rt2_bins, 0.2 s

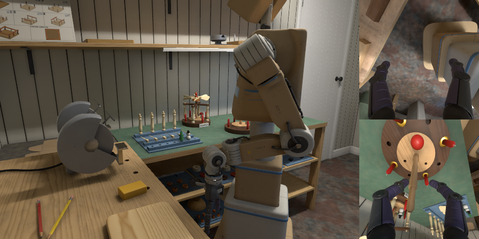R 204 -597 924, 20 6 -98, -22 98 1, 44, tips 0 -31 146, 0 30 147. L 130 290 705, 0 0 -100, 0 -100 0, 126, tips 0 75 146, 0 -74 147. Base. Camera -61 1033 1263, 38 -89 -24, -92 -39 -1

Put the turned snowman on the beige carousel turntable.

0 155 152 127 128 128 132 165 128 128 128 128 128 128 128 128 128 128 128 128 0 128 128 128 128 128 128 128 128 128
